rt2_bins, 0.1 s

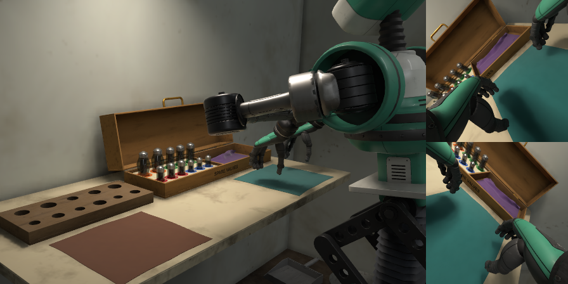R 444 -237 840, 0 1 -100, 97 25 0, 66, tips 15 6 124, 21 87 125, 4 87 125, -13 88 121, -27 89 109. L 426 -42 838, 0 0 -100, -100 10 0, 66, tips 15 -6 124, 21 -87 125, 4 -87 125, -13 -87 122, -28 -90 109. Base. Camera -335 1065 1209, 66 -72 -21, -73 -68 2

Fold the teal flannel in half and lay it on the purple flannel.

0 127 128 127 128 128 128 80 128 128 128 128 128 128 128 128 128 128 128 128 128 128 128 127 128 126 128 128 128 79 128 128 128 128 128 128 128 128 128 128 128 128 128 128 128 128 128 128
